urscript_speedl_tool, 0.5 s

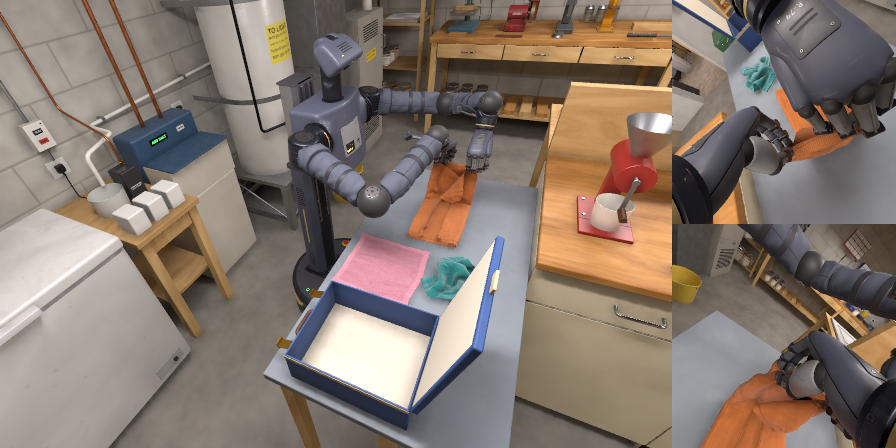R 322 682 1133, 9 98 18, 44 -20 87, 2, tips 16 41 122, 21 57 124, 4 60 124, -13 55 121, -28 58 109. L 429 682 1079, 9 98 18, 44 -20 88, 1, tips 16 -40 122, 21 -56 124, 4 -58 124, -13 -54 121, -27 -56 109. Base. Camera 854, -6 64 77, 100 9 0

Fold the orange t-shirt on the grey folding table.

speedl(in_tool([0.000, -0.089, -0.025, -0.11, -0.01, -0.01]), a=5) # right
rq_move(253) # right
set_thumb([0.000, 0.000, 0.000]) # right
set_index([0.000, 0.000, 0.000]) # right
set_middle([0.000, 0.000, 0.000]) # right
set_ring([0.000, 0.000, 0.000]) # right
set_little([0.000, 0.000, 0.000]) # right
speedl(in_tool([0.000, -0.089, -0.026, -0.11, 0.01, 0.00]), a=5) # left
rq_move(255) # left
set_thumb([0.000, 0.000, 0.000]) # left
set_index([0.000, 0.000, 0.000]) # left
set_middle([0.000, 0.000, 0.000]) # left
set_ring([0.000, 0.000, 0.000]) # left
set_little([0.000, 0.000, 0.000]) # left
set_base([0.000, 0.000, 0.000])
